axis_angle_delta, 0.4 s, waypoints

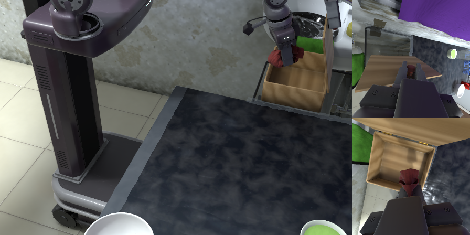R 595 48 137, 28 14 -95, 46 -89 0, 14. L 702 113 240, 38 -41 -83, -11 -91 40, 23. Base. Camera 664 -1084 867, -26 71 -66, 94 34 0

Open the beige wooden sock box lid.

right position: 2.7 3.3 -1.0; rotation: 0.50 -0.86 0.00 3.1; gripper: 0.8
left position: 0.1 0.0 -0.1; rotation: 0.29 -0.76 0.58 0.1; gripper: 2.1
base: 0.0 0.0 0.0
